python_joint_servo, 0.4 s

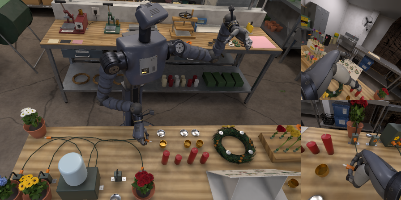R joints -13 12 -22 130 -18 -78 78, 419 -147 62, 30 37 -88, 72 -69 -4, 2, tips 18 33 107, 18 58 109, 7 44 68, -10 40 61, -21 40 55. L joints 29 66 45 118 94 -88 72, 386 383 605, 48 -78 -40, -88 -44 -19, 96, tips 15 12 123, 21 -106 124, 4 -106 125, -13 -107 122, -28 -104 102. Torso joints 796. Base. Camera 993 -514 1114, -60 38 -71, 48 88 7
right.servo_j([-0.227, 0.216, -0.387, 2.275, -0.320, -1.365, 1.369])
right.gripper.move(0.002)
right.move_thumb(0.018, 0.033, 0.107)
right.move_index(0.018, 0.058, 0.109)
right.move_middle(0.007, 0.044, 0.068)
right.move_ring(-0.010, 0.040, 0.061)
right.move_little(-0.021, 0.040, 0.055)
left.servo_j([0.513, 1.150, 0.781, 2.068, 1.644, -1.544, 1.261])
left.gripper.move(0.096)
left.move_thumb(0.015, 0.012, 0.123)
left.move_index(0.021, -0.106, 0.124)
left.move_middle(0.004, -0.106, 0.125)
left.move_ring(-0.013, -0.107, 0.122)
left.move_little(-0.028, -0.104, 0.102)
torso.move(0.796)
base.move(0.000, 0.000, 0.000)

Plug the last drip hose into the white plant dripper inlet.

right.servo_j([-0.101, 0.212, -0.324, 2.276, -0.337, -1.620, 1.527])
right.gripper.move(0.000)
right.move_thumb(0.019, 0.045, 0.100)
right.move_index(0.021, 0.045, 0.100)
right.move_middle(0.007, 0.044, 0.063)
right.move_ring(-0.010, 0.040, 0.058)
right.move_little(-0.021, 0.041, 0.052)
left.servo_j([0.512, 1.145, 0.786, 2.069, 1.643, -1.547, 1.259])
torso.move(0.797)
